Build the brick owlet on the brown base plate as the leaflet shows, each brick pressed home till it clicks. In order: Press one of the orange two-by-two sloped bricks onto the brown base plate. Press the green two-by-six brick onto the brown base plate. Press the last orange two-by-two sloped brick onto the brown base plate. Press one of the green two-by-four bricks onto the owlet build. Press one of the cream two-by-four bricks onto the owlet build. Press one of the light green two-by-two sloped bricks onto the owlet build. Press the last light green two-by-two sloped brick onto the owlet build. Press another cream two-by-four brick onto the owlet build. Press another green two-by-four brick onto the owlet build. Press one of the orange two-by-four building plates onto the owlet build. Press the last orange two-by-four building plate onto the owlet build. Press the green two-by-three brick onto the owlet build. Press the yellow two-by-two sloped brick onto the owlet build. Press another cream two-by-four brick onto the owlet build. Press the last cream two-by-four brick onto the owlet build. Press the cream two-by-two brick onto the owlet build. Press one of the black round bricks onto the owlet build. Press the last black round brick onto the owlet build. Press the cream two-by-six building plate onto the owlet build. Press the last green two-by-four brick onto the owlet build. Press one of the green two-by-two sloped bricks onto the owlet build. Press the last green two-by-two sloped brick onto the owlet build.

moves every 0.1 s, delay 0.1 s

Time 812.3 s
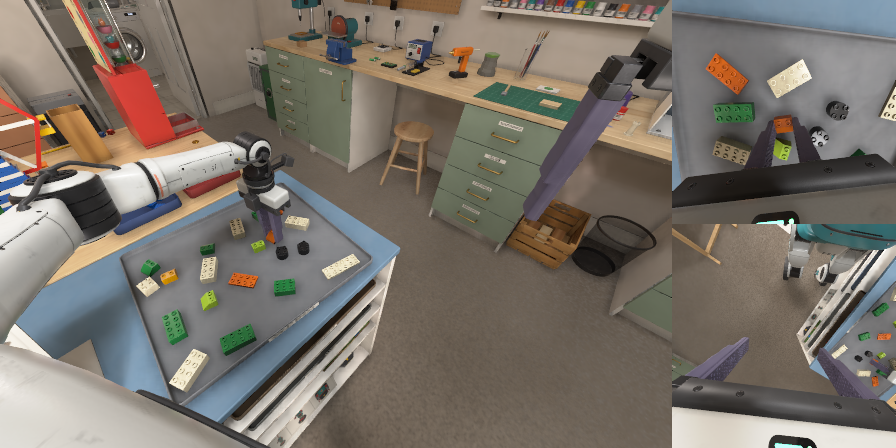C545 R567549297500600500406500534128e614515250 L456640377500600500582500443030e413560317 E520545

L494477497500499500500
L487472492500497500500
L473479483500493500500
L460491476499489500500
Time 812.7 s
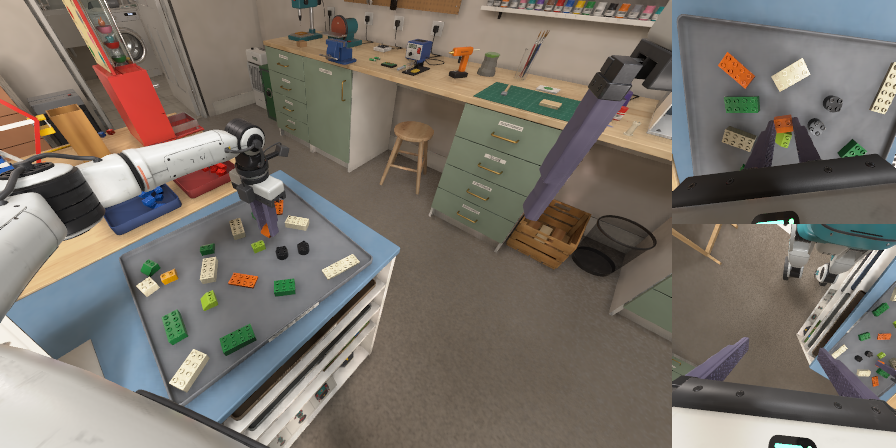C545 R567549297500600500406500534128e614515250 L453631375500600501583501445030e408556315 E520545

L454498473499488500500
L454500472499488500500
L455501472499489500500
L455500473499489500500
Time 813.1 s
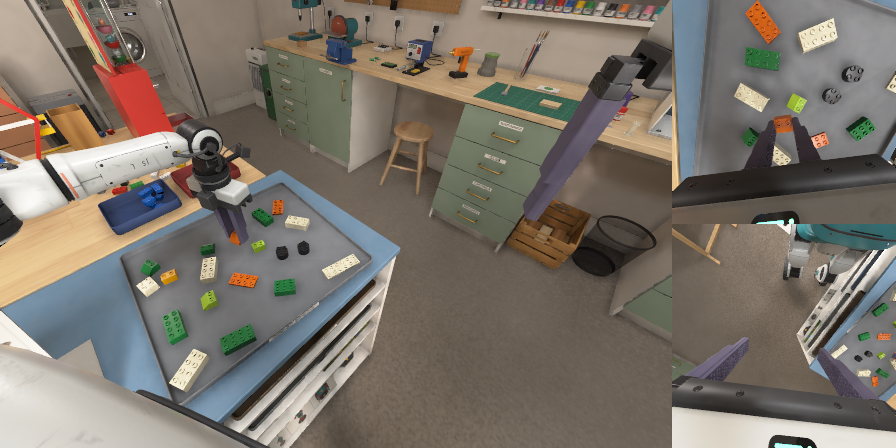C545 R567549297500600500406500534128e614516250 L434629364500600501592501460030e390552304 E520545

L454500473499488500500
L454501473499488500500
L454501472500488500500
L455500472500488500500
